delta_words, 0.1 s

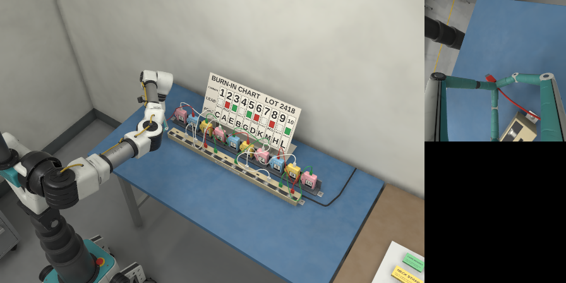R -363 1478 1320, -33 86 -39, 56 51 65, 0, tips 0 -3 164, 7 3 167, -7 3 167. Base. Camera 2300, -3 75 66, 100 4 0

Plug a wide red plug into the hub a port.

R right 0t500505498i490495494m511495494 B500500500
